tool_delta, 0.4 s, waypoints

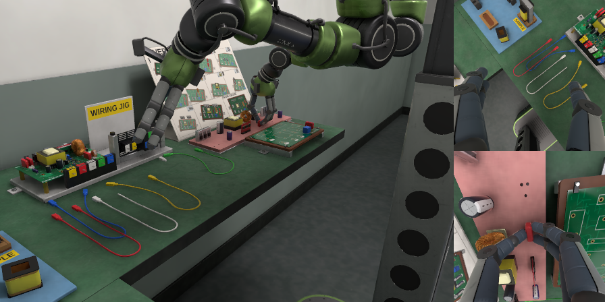R 125 380 1265, 0 100 0, 80 0 -60, 6, tips 0 -12 145, 12 11 147, -12 12 146. L -135 204 629, -48 87 -14, -18 6 98, 126, tips 0 75 145, 12 -74 147, -12 -74 147. Base. Camera 418, 1 37 93, 100 -1 0

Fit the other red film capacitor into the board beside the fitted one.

R506514470500499523494t500507497i500493497m500494498 L500500500 B500500500
